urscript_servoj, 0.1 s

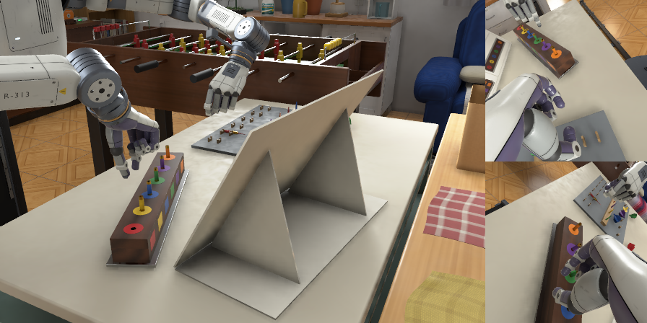R joints 66 61 -82 118 96 -54 -39, 414 -150 94, 0 0 -100, 4 100 0, 10, tips 15 29 124, 15 64 125, 6 43 74, -10 40 66, -22 39 60. L joints 75 54 -88 92 119 -73 -61, 461 208 92, -25 4 -97, 11 99 2, 17, tips 17 -25 106, 17 -70 107, 6 -44 73, -10 -40 65, -22 -39 59. Torso joints 656. Base. Camera 833 -863 448, -25 88 -40, 96 27 0
servoj([1.1579, 1.0620, -1.4291, 2.0651, 1.6802, -0.9368, -0.6783]) # right
rq_move(230) # right
set_thumb([0.015, 0.029, 0.124]) # right
set_index([0.015, 0.064, 0.125]) # right
set_middle([0.006, 0.043, 0.074]) # right
set_ring([-0.010, 0.040, 0.066]) # right
set_little([-0.022, 0.039, 0.060]) # right
servoj([1.3019, 0.9366, -1.5416, 1.6134, 2.0848, -1.2711, -1.0685]) # left
rq_move(209) # left
set_thumb([0.017, -0.025, 0.106]) # left
set_index([0.017, -0.070, 0.107]) # left
set_middle([0.006, -0.044, 0.073]) # left
set_ring([-0.010, -0.040, 0.065]) # left
set_little([-0.022, -0.039, 0.059]) # left
set_torso([0.656])
set_base([0.000, 0.000, 0.0000])

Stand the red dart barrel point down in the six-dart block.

servoj([1.1582, 1.0614, -1.4291, 2.0642, 1.6804, -0.9379, -0.6785]) # right
set_ring([-0.010, 0.041, 0.066]) # right
set_little([-0.021, 0.039, 0.060]) # right
servoj([1.2351, 1.0427, -1.5032, 1.6065, 2.0605, -1.2471, -1.2922]) # left
rq_move(224) # left
set_thumb([0.017, -0.027, 0.106]) # left
set_index([0.017, -0.066, 0.108]) # left
set_middle([0.006, -0.044, 0.074]) # left
set_ring([-0.010, -0.040, 0.067]) # left
set_little([-0.021, -0.039, 0.060]) # left
set_base([0.000, 0.000, 0.0001])
